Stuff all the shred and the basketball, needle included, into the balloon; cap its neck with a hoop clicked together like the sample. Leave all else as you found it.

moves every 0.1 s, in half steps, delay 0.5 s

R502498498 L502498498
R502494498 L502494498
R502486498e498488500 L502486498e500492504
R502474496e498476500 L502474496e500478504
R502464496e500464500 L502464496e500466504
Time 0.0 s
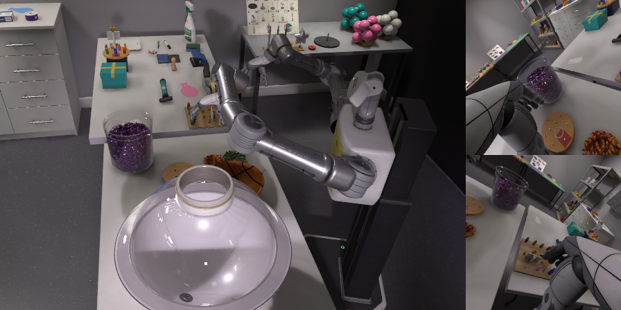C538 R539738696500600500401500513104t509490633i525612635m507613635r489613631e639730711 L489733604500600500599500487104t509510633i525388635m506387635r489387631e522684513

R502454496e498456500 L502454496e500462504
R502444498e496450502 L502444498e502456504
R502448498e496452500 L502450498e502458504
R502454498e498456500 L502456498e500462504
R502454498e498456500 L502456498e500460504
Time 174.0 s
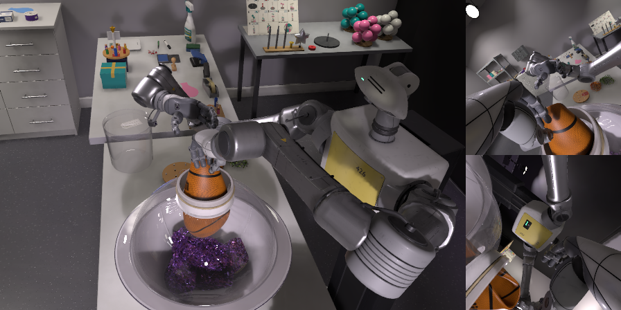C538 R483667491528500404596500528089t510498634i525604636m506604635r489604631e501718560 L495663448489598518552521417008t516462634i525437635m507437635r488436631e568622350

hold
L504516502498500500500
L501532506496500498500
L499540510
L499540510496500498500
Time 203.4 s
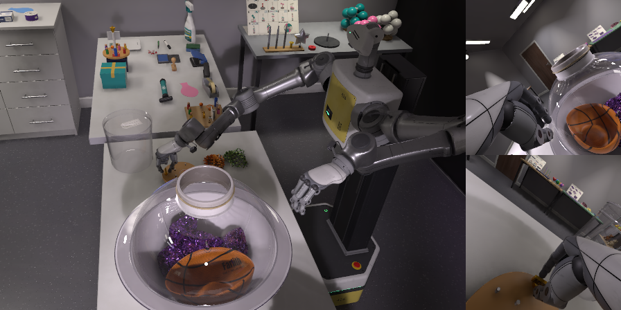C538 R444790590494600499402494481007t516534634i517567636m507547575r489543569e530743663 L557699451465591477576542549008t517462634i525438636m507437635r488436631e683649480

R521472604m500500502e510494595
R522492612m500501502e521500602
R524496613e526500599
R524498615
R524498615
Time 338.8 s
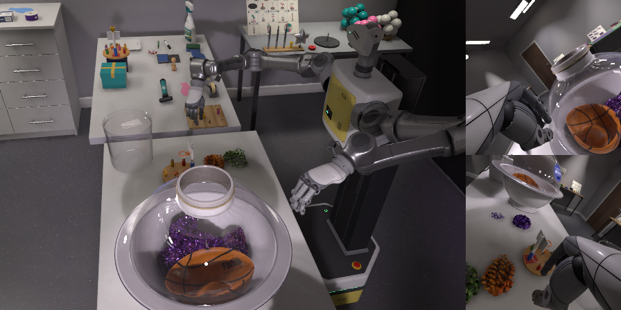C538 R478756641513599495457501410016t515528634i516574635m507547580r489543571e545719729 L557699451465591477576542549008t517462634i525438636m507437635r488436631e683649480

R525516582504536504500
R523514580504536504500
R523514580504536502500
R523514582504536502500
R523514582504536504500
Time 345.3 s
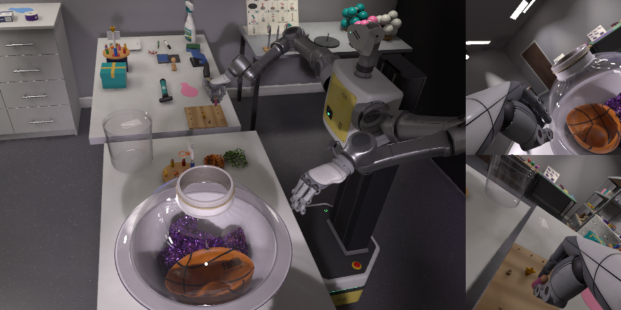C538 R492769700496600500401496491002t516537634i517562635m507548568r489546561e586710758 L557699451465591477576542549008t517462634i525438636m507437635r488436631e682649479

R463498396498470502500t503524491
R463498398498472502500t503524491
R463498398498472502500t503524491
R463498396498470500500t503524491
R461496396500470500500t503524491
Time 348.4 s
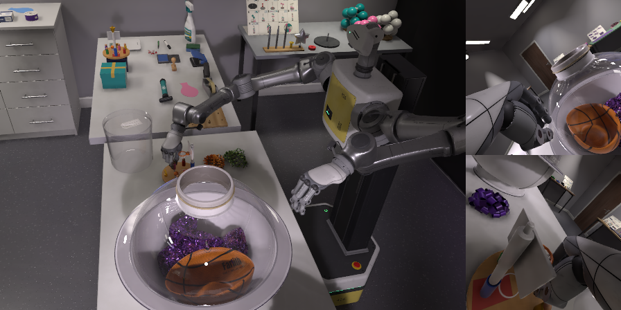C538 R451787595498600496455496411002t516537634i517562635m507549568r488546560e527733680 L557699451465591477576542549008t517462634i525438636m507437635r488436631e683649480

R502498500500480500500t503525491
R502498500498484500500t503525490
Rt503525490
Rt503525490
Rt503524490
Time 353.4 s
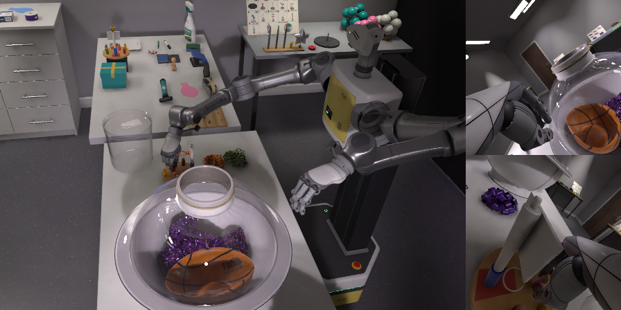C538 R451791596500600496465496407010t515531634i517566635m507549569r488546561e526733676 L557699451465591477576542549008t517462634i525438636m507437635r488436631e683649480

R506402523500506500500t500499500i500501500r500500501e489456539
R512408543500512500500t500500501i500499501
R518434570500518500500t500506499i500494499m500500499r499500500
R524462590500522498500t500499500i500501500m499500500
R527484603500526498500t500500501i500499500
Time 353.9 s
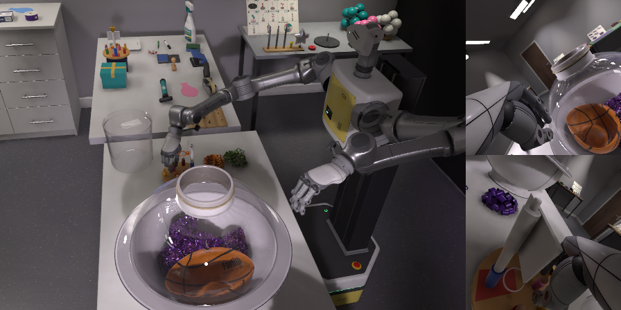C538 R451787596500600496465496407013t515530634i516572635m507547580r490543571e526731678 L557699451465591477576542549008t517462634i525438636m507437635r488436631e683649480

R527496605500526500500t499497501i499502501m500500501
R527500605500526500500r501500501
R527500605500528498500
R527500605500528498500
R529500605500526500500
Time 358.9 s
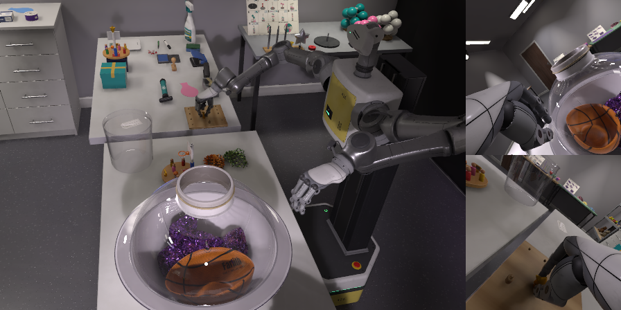C538 R479789702496600499404496474001t516537635i518562636m507547580r490544572e580722753 L557699451465591477576542549008t517462634i525438636m507437635r488436631e683649479

Rt503527489i505477489m500500496r500500497
R502498500t503526489m500500497r500500497
Rt503525490m500500497r500500497
Rt502525490m500500497r500500497
Rt502525490m500500497r500500497
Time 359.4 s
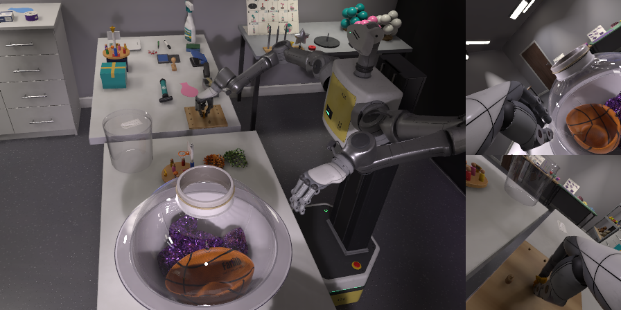C538 R479789702496600499404496474000t517539634i518558635m507547578r490544569e580722753 L557699451465591477576542549008t517462634i525438636m507437635r488436631e683649479

R502490500t502525490m500500497r500501497
R502474500t502525490m500500497r500501497
R502446498t502525490m500500497r500501497
R501414494t502525490m500500497
R500404476t502525490m500501497r499501498
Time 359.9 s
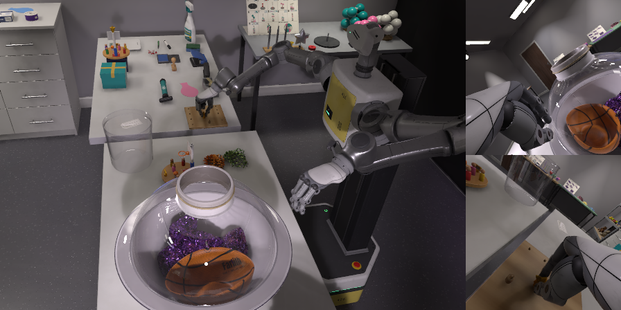C538 R479789702496600499404496474000t517540634i518558635m507547573r490544565e580722753 L557699451465591477576542549008t517462634i525438636m507437635r488436631e683649479

R499416444t502525490r499502499
R495436415t502525490m500501499
R492456401500498500500t502525490e446524469
R493468395t502525490e441530463
R495470393500498500500t502525490e434536452
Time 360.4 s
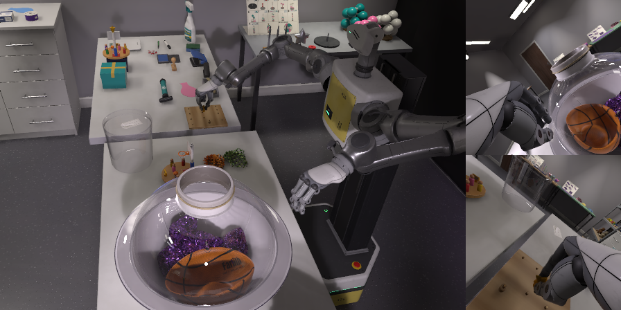C538 R479774700496600499404496474000t517540634i518558635m507547569r489545561e579712755 L557699451465591477576542549008t517462634i525438636m507437635r488436631e683649479

R497470391t502525490i505477489e430534446
R495470393498496500500t502525490e431532440
R495470393t502525490
R493470395500498500500t502525490
R493472395500498500500t502525490
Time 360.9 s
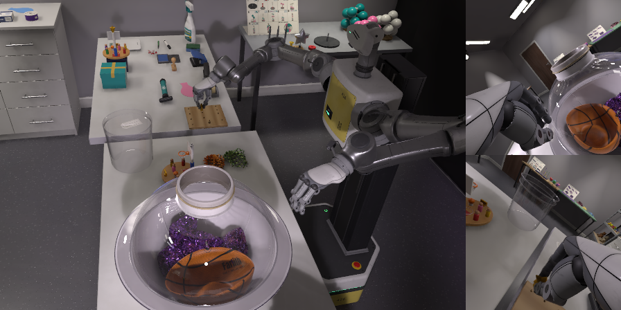C538 R477763675496600499404496473000t517540634i518558635m507548568r489547560e565717747 L557699451465591477576542549008t517462634i525438636m507437635r488436631e683649479

R495472393t502525490
R495470393500498500500t502525490
R495468393t502525490
R495470393500498502500t502525490
R495472395500498502500t502525490
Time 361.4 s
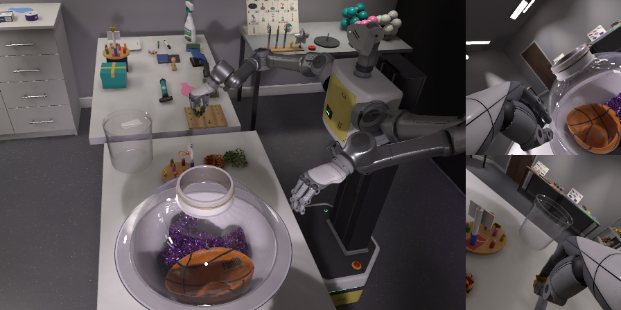C538 R474755647496600499404496471000t517540634i518558635m507548568r489547560e547724729 L557699451465591477576542549008t517462634i525438636m507437635r488436631e683649479

R495472397t501525490e452486406
R495470395500498500500t501525490
R496484409t501525490
R498512432498498502500t501525490
R499532460t501525490
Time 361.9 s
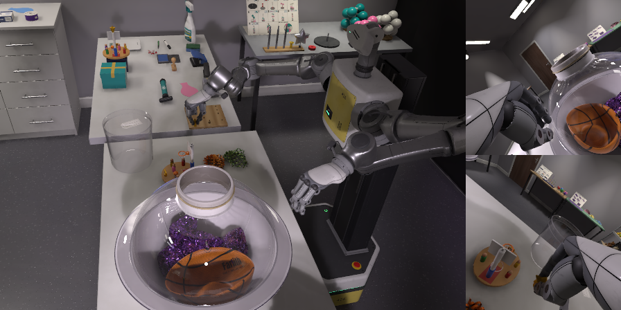C538 R472748619496600499405496470000t517540634i518558635m507548568r489547560e532726706 L557699451465591477576542549008t517462634i525438636m507437635r488436631e683649479

R499532486t501525490
R502522500t501525490
Rt501525490
Rt501525490
Rt501525490
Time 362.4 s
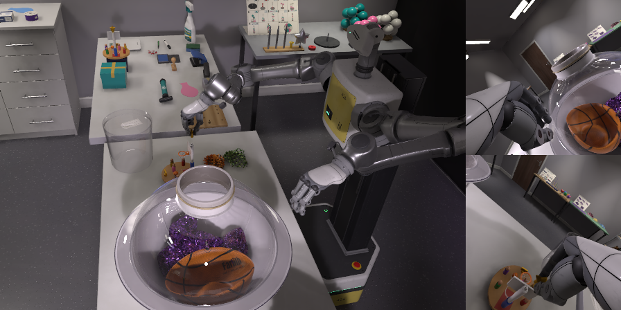C538 R471748597496600499405496468000t517540634i518558635m507548568r489547560e525725687 L557699451465591477576542549008t517462634i525438636m507437635r488436631e683649480

Rt501525490
Rt501525490
Rt501525490
R501498506t501525490
Rt501525490
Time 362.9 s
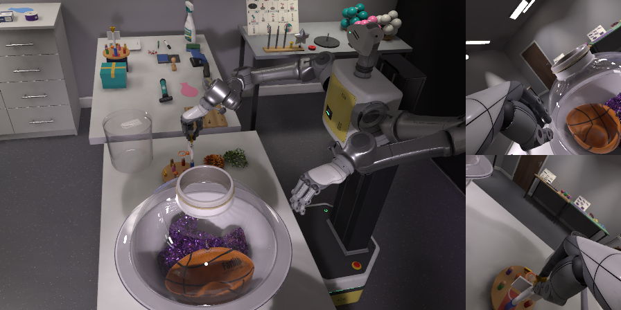C538 R471751597496600499405496468000t517540634i518558635m507548568r489547560e526727687 L557699451465591477576542549008t517462634i525438636m507437635r488436631e683649480

Rt501525490
Rt501525490
Rt501525490
Rt501525490
R502502502500500502500t501525490
R504506502499500506500t501525490
R504508502t501525490
R502508502t501525490
R502510502t500525490
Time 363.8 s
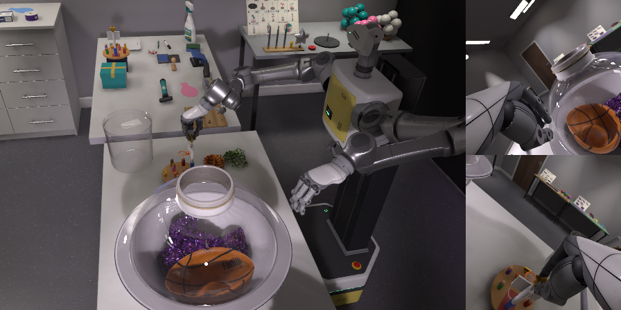C538 R471751597496600499405496468000t517540634i518558635m507548568r489547560e526727687 L557699451465591477576542549008t517462634i525438636m507437635r488436631e683649480

R502510502t500525490
R502506502t500525490
Rt500525490
Rt500525490i505476488
Rt500525490
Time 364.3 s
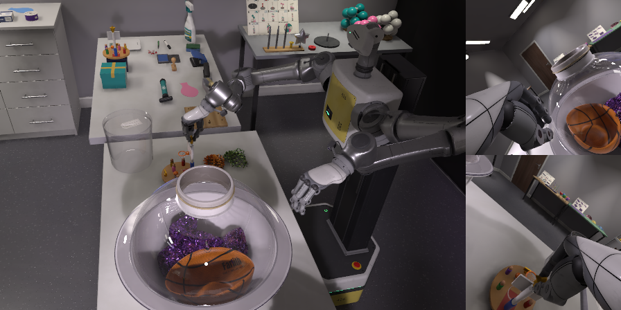C538 R471753597493600499405493468000t517540634i518558635m507548568r489547560e527729688 L557699451465591477576542549008t517462634i525438636m507437635r488436631e683649480

R500500502t501529487i506473485
R500506502t502534484i507468482
R502514502t502535483i507468481
R502516502t502535483
R502522502t502534483
R502526502t502534484i507467481
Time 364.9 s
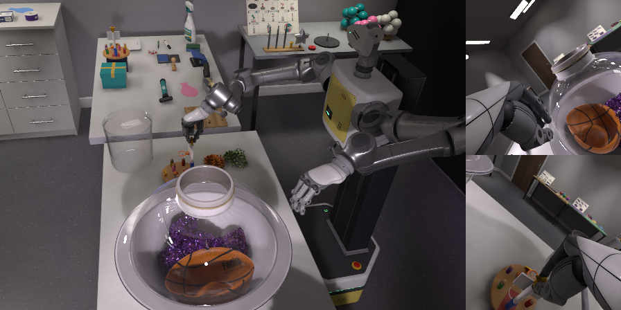C538 R471754597493600498405493468000t517540634i518558635m507548568r489547560e527730688 L557699451465591477576542549008t517462634i525438636m507437635r488436631e683649480

R500530502t504534483
Rt504534483
R500528504502500498500t504534483i507468481
Rt504534483
Rt504534484
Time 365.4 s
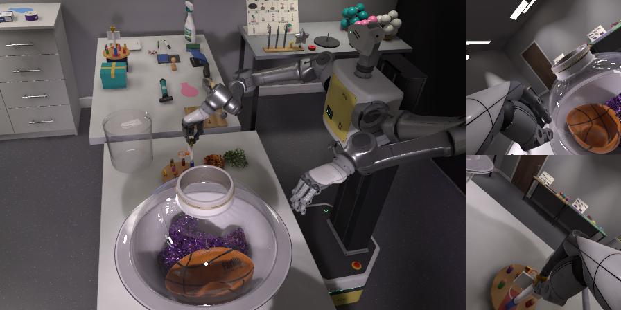C538 R471756597492600498406492468000t517541633i518558635m507548568r489547560e527731688 L558699451465591477576542549008t517462634i525438636m507437635r488436631e683649479

Rt504534484
R500520502t504534484
R500506502t504534484
R500496502t504534484e496488502
R502490502t504534483i507468482e496488502
R504488502t504534483
Rt504534483
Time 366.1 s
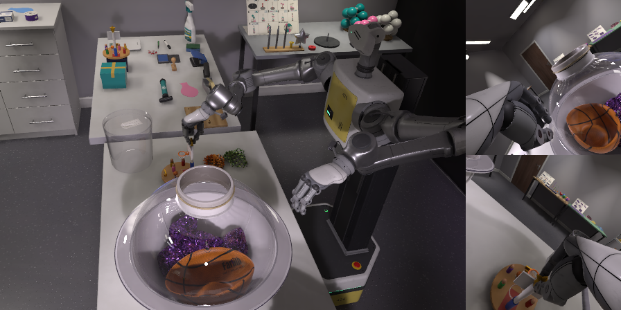C538 R471756597492600498406492468000t517541633i518558635m507548568r489547560e527731688 L558699451465591477576542549008t517462634i525438636m507437635r488436631e682649479

Rt504534483
Rt504534483i507467481
Rt504533484
Rt503526489i505474487
R502502502t501509497i502491497
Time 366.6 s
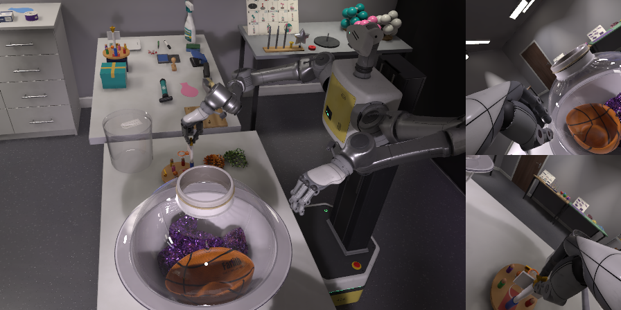C538 R471755597493600499405493468000t517541634i518558635m507548568r489547560e527729688 L557699451465591477576542549008t517462634i525438636m507437635r488436631e683649480

R502504504t500499500i500501500
R502504504
hold
Rt500500499i499500500
Rt500498499i499502499
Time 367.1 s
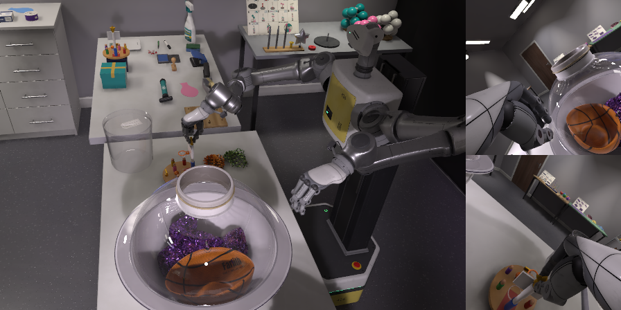C538 R471754597493600499405493468000t517541634i518559635m507548568r489547560e527729688 L557699451465591477576542549008t517462634i525438636m507437635r488436631e683649480

Rt499494500i499508500m500499503r500499503
Rt499492500i499511499m500497505r500497506
Rt499495501i499507501m500499507r501497507
Rr501498507
R502492502m500500503r500500505
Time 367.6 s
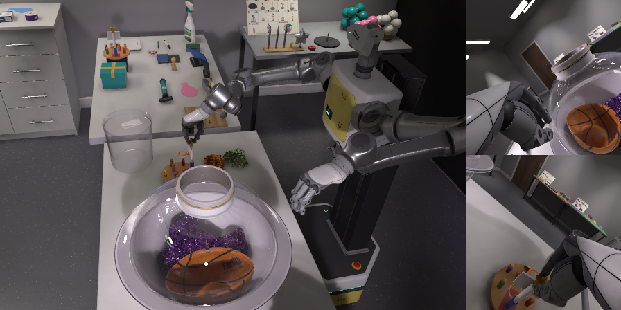C538 R471755597493600499405493468001t516537633i517561635m507548568r489547560e527729688 L557699451465591477576542549008t517462634i525438636m507437635r488436631e683649480

R502464502t500501500m499500502
R502434502m499500502r500500502
R502418502m500500502
R502412502m500500502
R502408502m500500503
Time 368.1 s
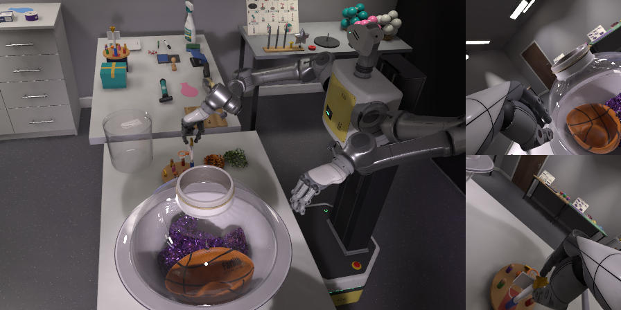C538 R471755597493600499405493468011t515531634i516570636m507547575r489543569e527729688 L557699451465591477576542549008t517462634i525438636m507437635r488436631e683649480

R502406502e483440486
R502412502m500501502
R502426502
R502448502
R500466502
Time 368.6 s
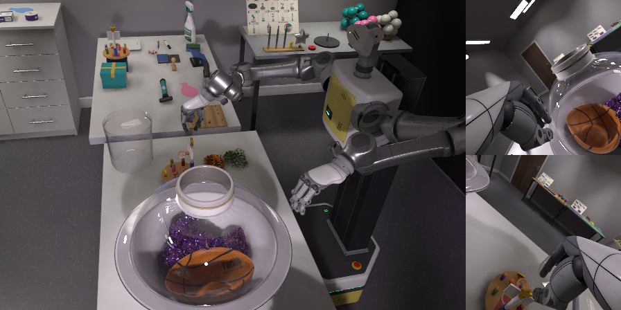C538 R471735597493600499405493468010t515531634i516570636m507546578r489543571e523719686 L557699451465591477576542549008t517462634i525438636m507437635r488436631e683649480

R500482504
hold
hold
hold
B500498500
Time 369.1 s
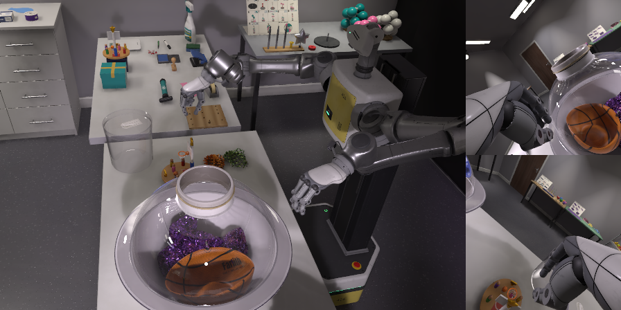C538 R471718597493600499405493468011t515531634i516570636m507547580r489543571e521708684 L557699451465591477576542549008t517462634i525438636m507437635r488436631e683649480

B499493500
B498484500
B497475500
B497467500
B496460500
B495453500
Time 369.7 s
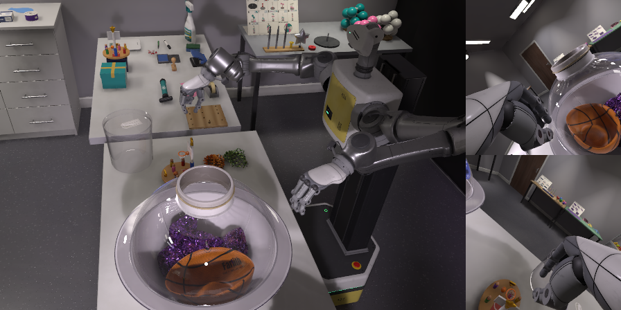C538 R471718598493600499405493468011t515531634i516570636m507547580r489543571e521708685 L557699452465591477576542549008t517462634i525438636m507437635r488436631e683649481

B494447500
R504498502 B493441500
B493436500
B493432500
B492429500
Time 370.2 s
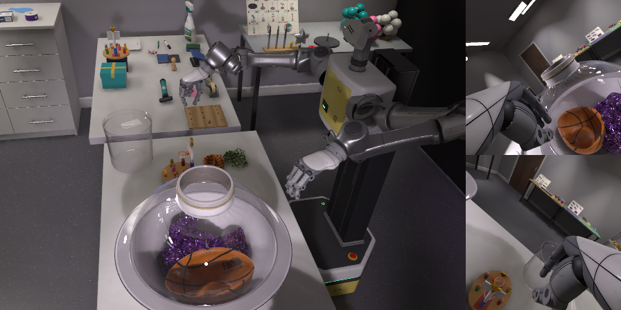C538 R468718617493600499405493468011t515531634i516570636m507547580r489543571e518708703 L555699470465591477576542549008t517462634i525438636m507437635r488436631e681649499

B492428501
B492427501
B492427500
B492428500
B493431500
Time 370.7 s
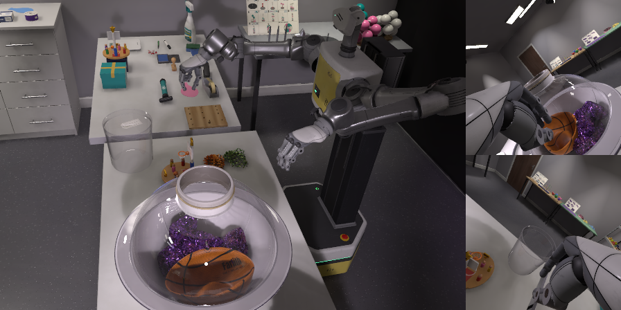C538 R465718650493600499405493468011t515531634i516570636m507547580r489543571e515708737 L551699504465591477576542549008t517462634i525438636m507437635r488436631e677649533

B493435500
B493440500
B494445500
B495451500
B495457500
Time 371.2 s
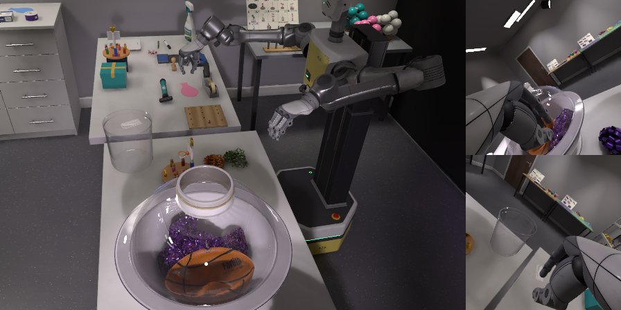C538 R460718688493600499406493468011t515531634i516570636m507547580r489543571e510708774 L547699542465591477576542549008t517462634i525438636m507437635r488436631e673649571

B496464500
B497472500
B498481500
B499490500
hold
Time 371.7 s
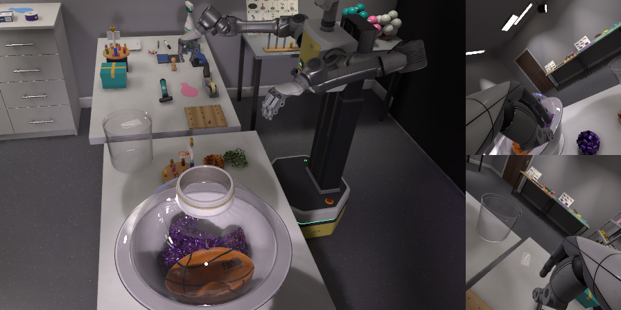C538 R457718716493600499406493468011t515531634i516570636m507547580r489543571e507708802 L544699570465591477576542549008t517462634i525438636m507437635r488436631e669649598

hold
hold
hold
hold
hold
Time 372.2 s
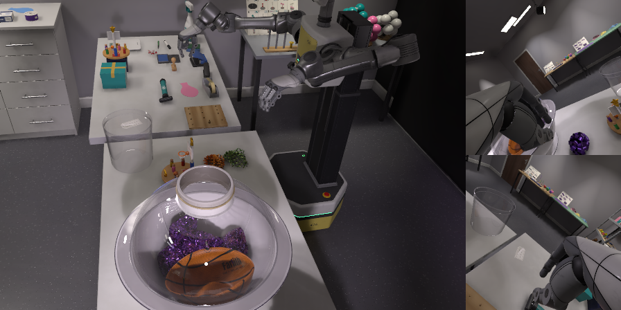C538 R456718725493600499406493468011t515531634i516570636m507547580r489543571e506708811 L542699579465591477576542549008t517462634i525438636m507437635r488436631e668649607

hold
hold
L477466516491500493500t499503500i500496500m500497500r500497500
L449438530483502486500t499507500i500493500m500493500r500494500
L428446544476502480500t499508500i500491500m500492500r500492500
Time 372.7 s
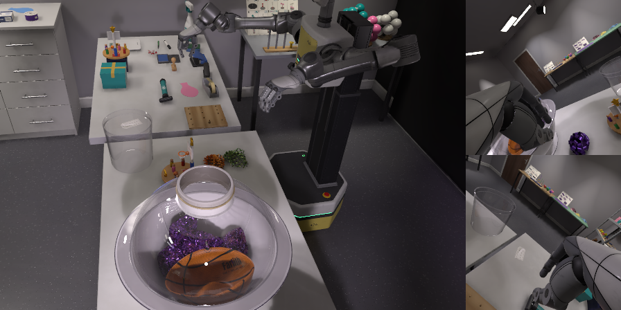C538 R456718725493600499406493468011t515531634i516570636m507547580r489543571e506708811 L543699579465591477576542549008t517462634i525438636m507437635r488436631e668649607

L420470547472502477500t499506500m500494500
L422488543472500477500e335654391
L424498542474500478500e312658418
L419498549472502477500
L415496555470502475500
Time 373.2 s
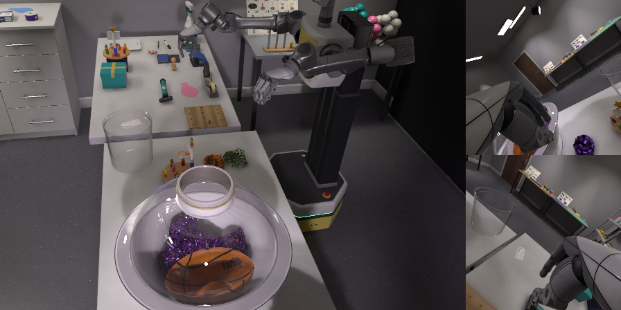C538 R456718725493600499405493468011t515531634i516570636m507547580r489543571e506708811 L534691583472591468580540544020t516467634i525432636m507431635r488431631e658651601

L411496559468502475500
L409498556466502475500
L411500555466502475500
L413500553468502477500
L413500551468504477500
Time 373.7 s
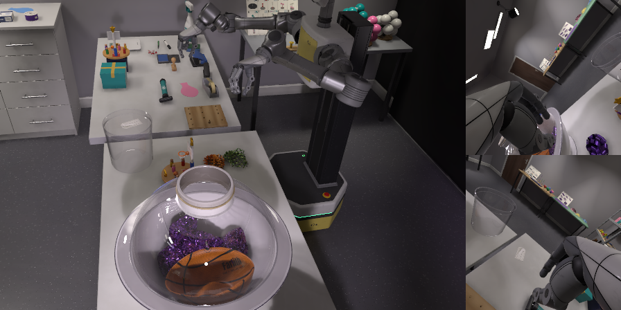C538 R456718724493600499406493468011t515531634i516570636m507547580r489543571e506708811 L514690593490584447588532535025t515470634i525428636m507428635r488428631e613683585

L413502551468504475500e394490565
L413508551468504475500e402490570
L413518551468502477500e409496572
L420540545470504479500
L426564542473504482500
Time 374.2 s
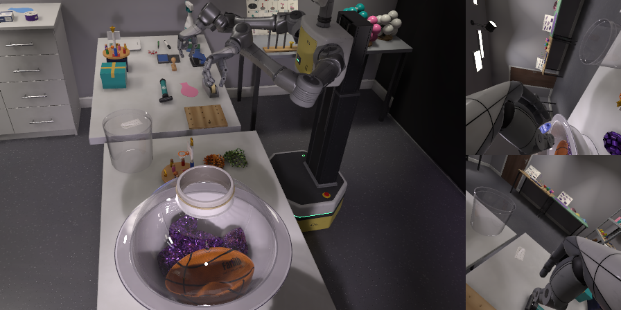C538 R456718724493600499406493468011t515531634i516570636m507547580r489543571e506708811 L490689605507567426595519526025t515470634i525428636m507428635r488428631e576687597

L443588531479504484500
L462602521485504489500
L479610510490502495500e480554522
L492612503496502500500e489556513
L500614502e495558508
